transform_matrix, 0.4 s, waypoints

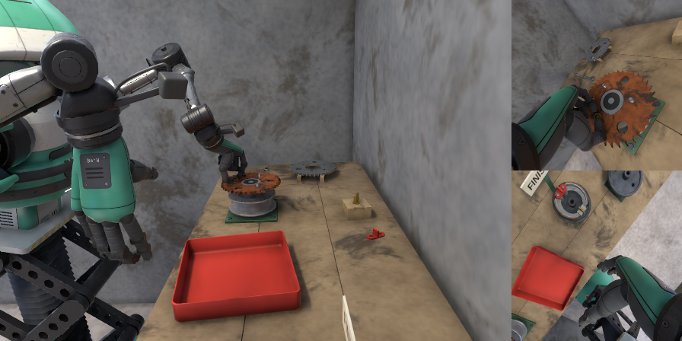R 451 -337 1045, 1 75 -67, -1 -67 -75, 96, tips 15 -12 123, 21 106 124, 4 106 125, -13 107 122, -28 104 102. L 501 134 912, 0 0 -100, -44 -90 0, 9, tips 18 -30 106, 18 -63 108, 6 -45 64, -10 -42 57, -22 -41 52. Base. Camera 654 -775 1249, -10 94 -32, 99 8 -7
right matrix: 1.000 -0.010 0.005 0.451 -0.010 -0.667 0.745 -0.337 -0.004 -0.745 -0.667 1.045; gripper: 0.096; thumb: 0.015 -0.012 0.123; index: 0.021 0.106 0.124; middle: 0.004 0.106 0.125; ring: -0.013 0.107 0.122; little: -0.028 0.104 0.102
left matrix: 0.897 -0.441 0.003 0.501 -0.441 -0.897 0.004 0.134 0.001 -0.005 -1.000 0.912; gripper: 0.009; thumb: 0.018 -0.030 0.106; index: 0.018 -0.063 0.108; middle: 0.006 -0.045 0.064; ring: -0.010 -0.042 0.057; little: -0.022 -0.041 0.052
base: 0.000 0.000 0.000

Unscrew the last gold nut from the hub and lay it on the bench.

right matrix: 1.000 -0.011 0.012 0.452 -0.016 -0.665 0.746 -0.337 -0.001 -0.746 -0.665 1.045
left matrix: 0.154 -0.988 0.002 0.502 -0.988 -0.154 0.003 0.135 -0.003 -0.003 -1.000 0.911; gripper: 0.010; thumb: 0.018 -0.029 0.106; index: 0.018 -0.065 0.108; middle: 0.006 -0.044 0.073; ring: -0.010 -0.041 0.063; little: -0.021 -0.040 0.056
